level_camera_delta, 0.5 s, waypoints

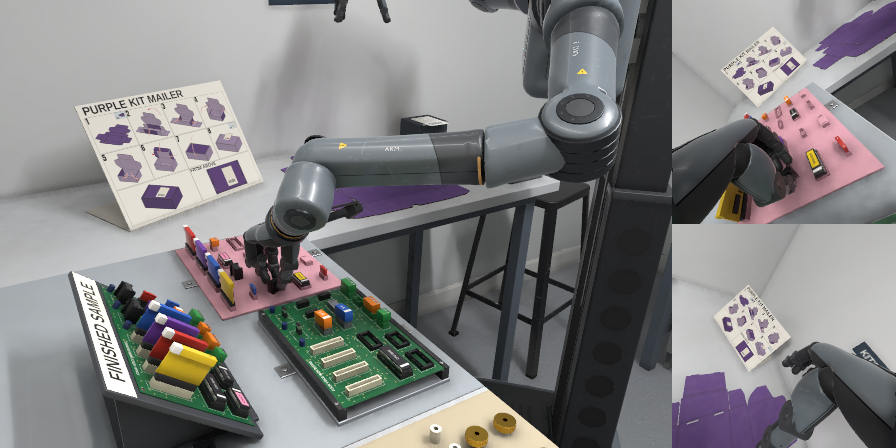R 64 103 1462, 0 100 0, -96 0 28, 96, tips 17 -13 122, 29 106 123, 6 107 125, -18 107 121. L -97 463 823, -4 100 8, 59 9 -80, 14, tips 17 -33 122, 25 -63 124, 6 -63 124, -13 -40 64. Base. Camera 1342, 0 41 91, 100 0 0

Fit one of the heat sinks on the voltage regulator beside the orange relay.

L500500500500500500498t500499501i499504501m500503501r500500502 B500500500
